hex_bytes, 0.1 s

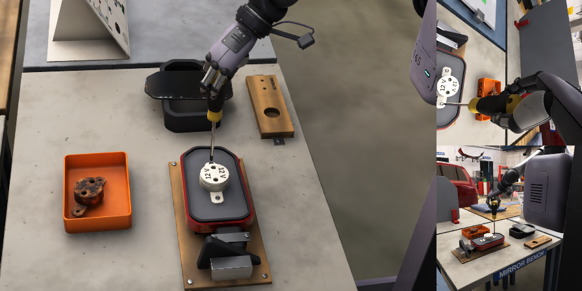R 38 727 962, -27 95 18, -60 -2 -80, 25, tips 13 18 105, 21 56 105, 5 56 105, -8 36 47. Base. Camera 969, 4 67 74, 100 -6 0

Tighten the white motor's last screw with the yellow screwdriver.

8147FA827800800800DFA800800800800800800800800800800800800800800800
